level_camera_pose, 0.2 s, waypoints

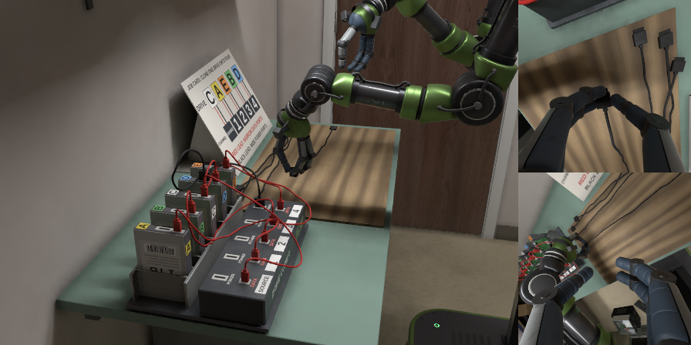R 224 368 1424, -33 93 -19, 70 37 61, 32, tips 0 -25 146, 12 24 147, -12 24 147. L 77 599 1297, 0 100 -5, -79 3 61, 11, tips 0 17 145, 12 -7 146, -12 -17 146. Base. Camera 690, -1 43 90, 100 2 0
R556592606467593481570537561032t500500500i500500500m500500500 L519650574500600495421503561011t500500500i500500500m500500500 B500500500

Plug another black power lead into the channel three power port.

L524636579502599510422495562000t500495498m500507497
